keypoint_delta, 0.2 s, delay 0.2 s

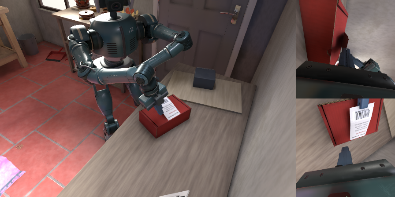R 62 592 590, 33 94 5, 74 -29 60, 0. L 67 631 720, 58 18 -79, 11 -98 -14, 0. Base. Camera 742, 1 66 75, 100 -2 0

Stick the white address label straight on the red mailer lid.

R500500500497501497503498503 L500508500500501500500501500 B500500500
